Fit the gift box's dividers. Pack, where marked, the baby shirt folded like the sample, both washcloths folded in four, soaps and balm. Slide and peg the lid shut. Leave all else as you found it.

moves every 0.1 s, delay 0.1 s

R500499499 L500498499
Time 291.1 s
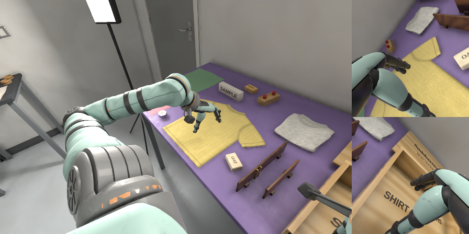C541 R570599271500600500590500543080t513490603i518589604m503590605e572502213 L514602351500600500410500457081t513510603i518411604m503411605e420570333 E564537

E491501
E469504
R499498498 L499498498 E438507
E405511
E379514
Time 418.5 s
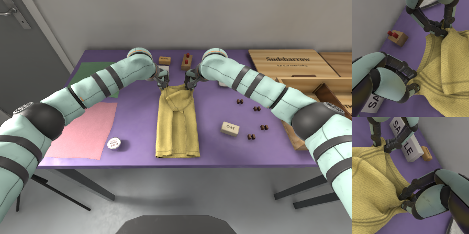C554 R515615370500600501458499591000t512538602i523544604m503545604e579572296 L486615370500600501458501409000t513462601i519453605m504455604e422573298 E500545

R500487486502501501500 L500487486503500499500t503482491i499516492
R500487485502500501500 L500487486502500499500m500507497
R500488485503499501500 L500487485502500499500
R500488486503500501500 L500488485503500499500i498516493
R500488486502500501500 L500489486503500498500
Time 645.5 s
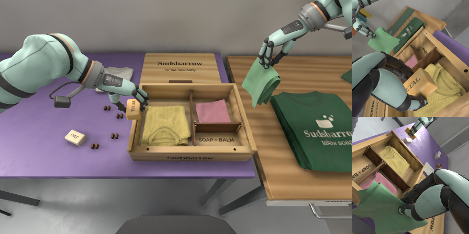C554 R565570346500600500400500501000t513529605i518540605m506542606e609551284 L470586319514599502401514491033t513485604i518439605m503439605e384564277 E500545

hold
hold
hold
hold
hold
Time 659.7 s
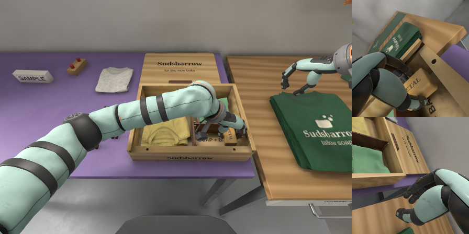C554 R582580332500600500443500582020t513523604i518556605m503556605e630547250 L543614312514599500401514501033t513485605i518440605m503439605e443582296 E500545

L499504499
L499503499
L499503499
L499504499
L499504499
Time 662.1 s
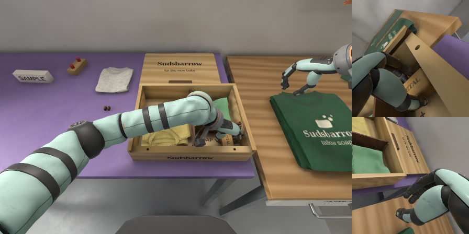C554 R582580331500600500443500582020t513523604i518556605m503556605e630547250 L543622312514599500401514501034t513486605i518439605m503439605e444586294 E500545

Lt500501500i500499500
Lt500501500i500498500m500498500
Lt500502500i500498500m500497500
Lt500503500i500497500m500496500
hold
Lm500496500
hold
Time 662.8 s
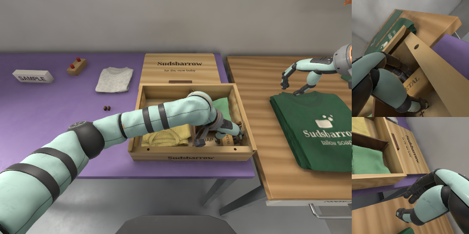C554 R582580331500600500443500582020t513523604i518556605m503556605e630547250 L543622312514599500401514501042t513490605i518435605m503435605e444586294 E500545

hold
hold
hold
L499494499
L498488498m499499500
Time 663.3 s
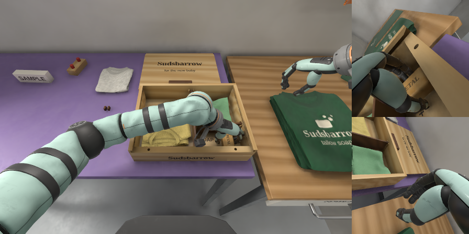C554 R582580331500600500443500582020t513523604i518556605m503556605e630547250 L543621312514599500401514501043t513490605i518435605m503433605e444586294 E500545

L497482498500499501500m499500500
L497476499m500502500
L496472499500499501500t500499500i500499500
L495469499500498501500t500498500
L493469500499498502500
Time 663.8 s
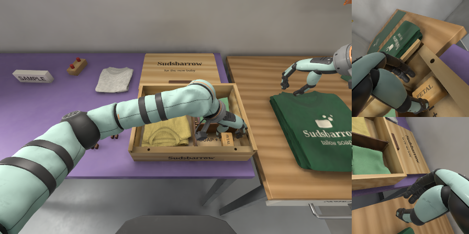C554 R582580331500600500443500582020t513523604i518556605m503556605e630547250 L541609312512599500401512498043t513489605i518434605m503434605e442578298 E500545

L490470500499497502500t500498500m501500500
L484475500500494502500
L477480501500492501500
L473484501500491501500
L472485501500491501500
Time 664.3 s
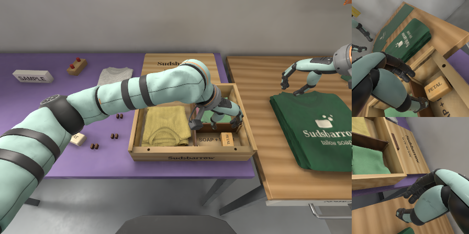C554 R581580331500600500443500582020t513523604i518556605m503556605e630547250 L532597313509600501401509486041t513488605i518434605m504434605e433570301 E500545

L472485501500491501500
L472486501499491501500
L474487501499492502500
L477488501500493502500
L482490501500494501500
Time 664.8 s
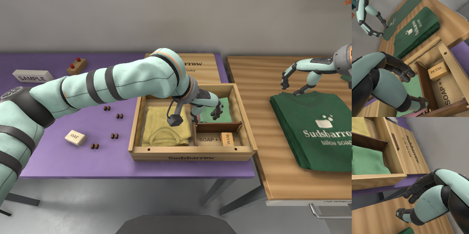C554 R582580331500600500443500582020t513523604i518556605m503556605e630547250 L517590314507600502405507470041t513488605i518434605m504434605e421564301 E500545

L487493500500496500500
L493496499500498500500
L498498499
hold
hold
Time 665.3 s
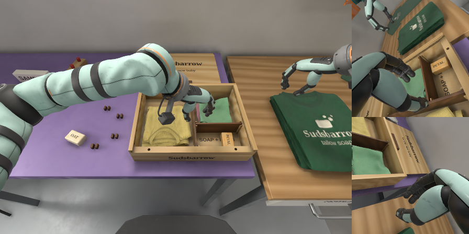C554 R582580331500600500443500582020t513523604i518556605m503556605e630547250 L514588314506600502406507467041t513488605i518434605m504434605e418562300 E500545

R495499498500502500500t500496500i500504500m500504500 L492499499500499500500t500503500i500497500m500497500
R490500498501505500500t500491500i500509500m500509500 L485499500t500508500i500492500m500491500e489504495
R485501498501508500500t500486500i500514500m500514500 L477499500499499501500t500511500i500489500m500488500
R482502497501509500500t500485500i500515500m500515500 L471499500499498501500m500491500
R479503496501511500500 L466500500500497501500
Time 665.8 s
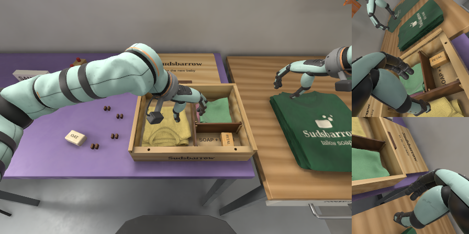C554 R576582331500600501452500588044t513511604i518568605m503568605e630548251 L505588315506600502407506464060t513497605i518424606m504424605e410562297 E500545

R477503496501512500500 L463500501500497501500
R477504496501513500500 L462500501499498501500
R477504497501513500500 L462500501499498501500
R477503497502513500500 L462500501500497501500
R476504496502513501500 L462500501500497501500
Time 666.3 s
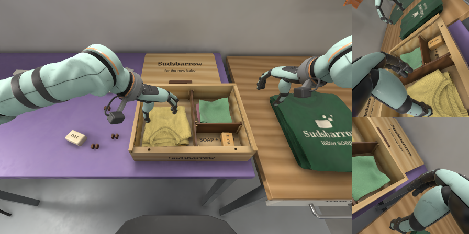C554 R564585330501600503474497597056t513505604i518574605m503574605e627550259 L485589316504600502409504459064t513499605i518423605m504423605e392560287 E500545

R476504496501512501500 L463499500499497502500e475496478
R477504496501512500500 L463500500499497502500
R477504496501513500500 L462500501
R477503496501513501500 L462500501500498501500
R477503497501513501500 L462500501499497501500
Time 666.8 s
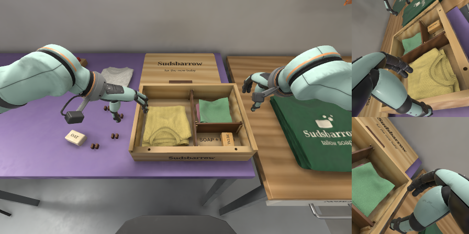C554 R551588328501600505498495600056t513505604i518574605m503574605e620555272 L464590317502600501411502455064t513499605i518423605m504423605e378557272 E500545

R477504497501513500500 L463500501499497501500
R479504497502512500500 L466500501500497502500
R482502497502510500500 L470500500
R486501497501508500500 L477499500499498501500
R490501497500505501500 L484499500
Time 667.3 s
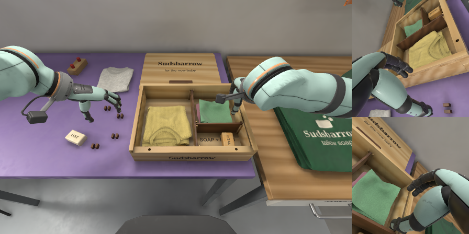C554 R541590327502600507519492598056t513505604i518574605m503574605e609555285 L447590318500600500413500451064t513499605i518423605m504423605e371551260 E500545

R495500498500503501500 L493499499
R500499499500501500500 L499498499
hold
hold
hold
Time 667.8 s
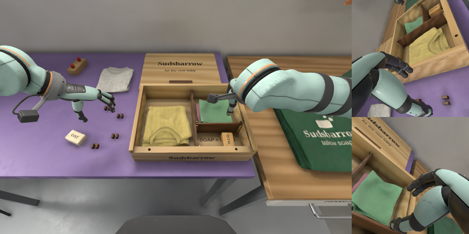C554 R540590327502600507521493597056t513505604i518574605m503574605e607555286 L444590318500600499413500450064t513499605i518423605m504423605e370550258 E500545

hold
L501499499
R501500499 L502499499
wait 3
B500502500
B499508500
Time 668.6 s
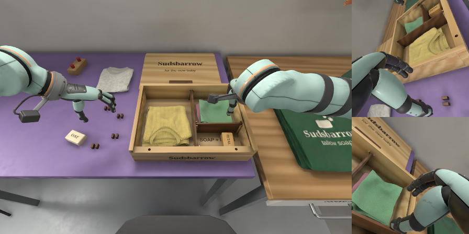C554 R540591327502600507521493597056t513505604i518574605m503574605e607555286 L445590318500600499413500450064t513499605i518423605m504423605e370550259 E500545

B499516500
R497497498 B498525501
B497533501
B497540501
B496547501
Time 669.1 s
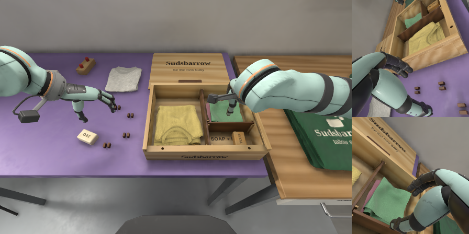C554 R539590327502600507521493597056t513505604i518574605m503574605e606555286 L444590318500600499413500450064t513499605i518423605m504423605e370550258 E500545

B495553501
B495558501
B495562502
B495565502
B495567501
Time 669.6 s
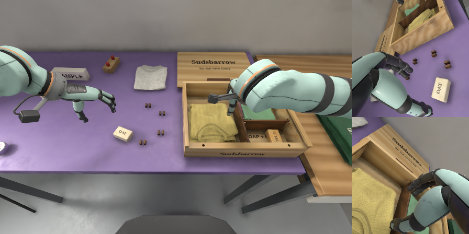C554 R540590327502600507521493597056t513505604i518574605m503574605e607555286 L445590318500600499413500450064t513499605i518423605m504423605e370550259 E500545

B495569501
B494569502
B494567502
B495564501
B495562501
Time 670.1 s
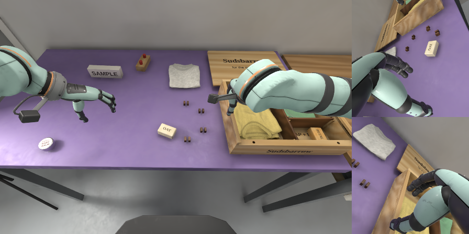C554 R540590327502600507521492597056t513505604i518574605m503574605e612555286 L445590318500600499413500450064t513499605i518423605m504423605e375550259 E500545

B495558502
B496553501
B496546501
B496539501
B497532501
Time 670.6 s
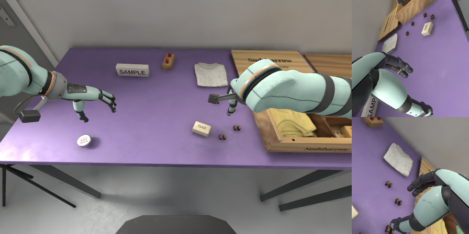C554 R541590327502600507521493597056t513505604i518574605m503574605e609555285 L446591318500600499413500450064t513499605i518423605m504423605e372550259 E500545

B498525501
B499516500
B500508500
hold
hold
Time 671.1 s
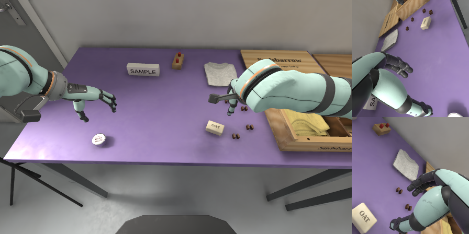C554 R540590327502600507521493597056t513505604i518574605m503574605e608555285 L445590318500600499413500450064t513499605i518423605m504423605e371550259 E500545

hold
hold
hold
hold
hold
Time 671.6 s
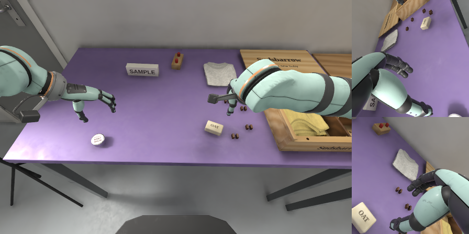C554 R540590327502600507521493597056t513505604i518574605m503574605e608555286 L445590318500600499413500450064t513499605i518423605m504423605e371550259 E500545

hold
R500503499500501500500 L499502498
R498507499501502500500 L495507498
R497512499502504500500 L492512498
R496516499502505500500 L490515497
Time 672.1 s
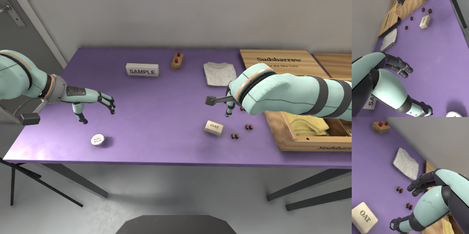C554 R539594328502600508525491597056t513505604i518574605m503574605e606557287 L443594317500600499413500450064t513499605i518423605m504423605e369551257 E500545

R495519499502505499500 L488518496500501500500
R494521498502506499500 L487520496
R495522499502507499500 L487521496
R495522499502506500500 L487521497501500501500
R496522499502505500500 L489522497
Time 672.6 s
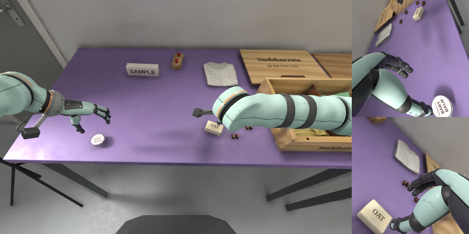C554 R536606328505599511535488593056t513505604i518574605m503574605e600565289 L436606316500600500413500451064t513499605i518423605m504423605e368554251 E500545

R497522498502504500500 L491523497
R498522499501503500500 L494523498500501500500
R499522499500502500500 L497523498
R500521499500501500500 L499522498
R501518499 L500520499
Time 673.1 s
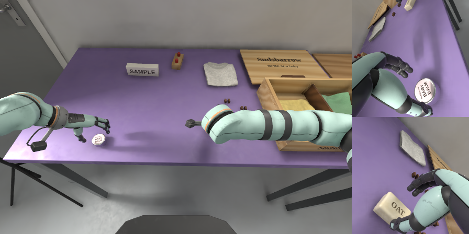C554 R535619328506599512540486591056t513505604i518574605m503574605e597573288 L432619315500600500412500452064t513499605i518423605m504423605e368561249 E500545

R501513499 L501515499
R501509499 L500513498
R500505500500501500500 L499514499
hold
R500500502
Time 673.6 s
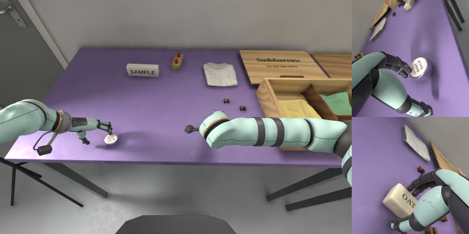C554 R535624329506599513541486590056t513505604i518574605m503574605e596577289 L433622317503600502412504452065t513499605i517421605m504423605e368564250 E500545

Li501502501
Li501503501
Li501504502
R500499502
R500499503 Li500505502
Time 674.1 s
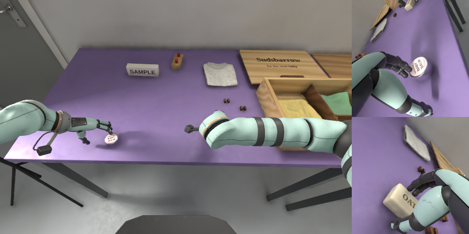C554 R535624329506599513541486590056t513505604i518574605m503574605e596577289 L433622317504600502413505452065t513499605i518420605m504423605e368564250 E500545

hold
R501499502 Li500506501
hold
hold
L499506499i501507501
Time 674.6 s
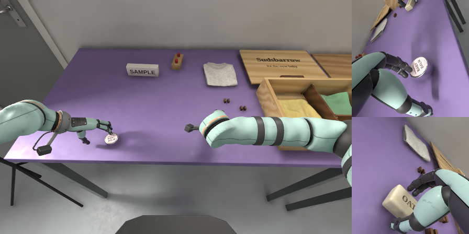C554 R535624329506599513541486590056t513505604i518574605m503574605e596576289 L433621317505600502413505452065t513499605i518421605m504423605e368564250 E500545

L499499499
L499492499
L499486498i500507501
L500482497i499500500
L501482498i499496499
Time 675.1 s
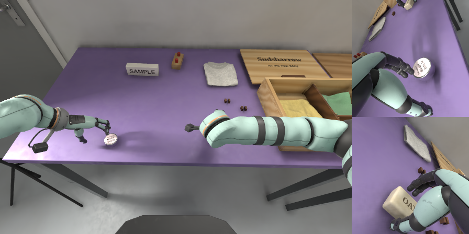C554 R535624328506599512541486590056t513505604i518574605m503574605e596576287 L432617315500600500412500452062t513499605i518427606m504423605e368559249 E500545

L501489499
L501496499
hold
Li500499500
L502499499
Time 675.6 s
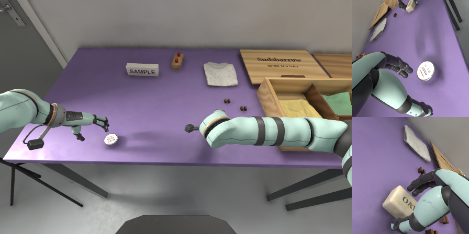C554 R535624328506599513541486590056t513505604i518574605m503574605e596576288 L432614315500600500412500452064t513499605i518423605m504423605e368557249 E500545

L508500499
L514502499
L517503500
L518503500
L518503500
